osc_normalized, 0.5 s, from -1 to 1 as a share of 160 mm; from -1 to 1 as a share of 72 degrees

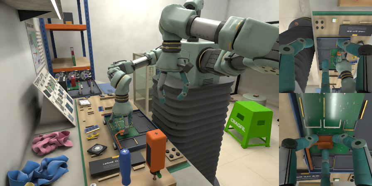R 460 85 42, 0 1 -100, -86 50 1, 35, tips 0 -27 146, 22 13 146, -22 12 146. L 356 291 269, 0 -1 -100, 87 49 0, 60, tips 0 38 147, 33 -19 147, -33 -19 146. Base. Camera 657 737 467, -37 -87 -33, -92 40 0

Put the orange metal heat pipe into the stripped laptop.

[0.002, 0.001, 0.024, 0.000, 0.000, 0.000, 0.36, 0.000, 0.000, 0.000, 0.008, 0.010, -0.002, 0.000, 0.000, 0.000, 0.000, 0.000, 0.000, 0.000, 0.000, 0.000, 0.15, 0.000, 0.000, 0.000, 0.000, 0.000, 0.000, 0.000, 0.000, 0.000, 0.000, 0.000, 0.000]
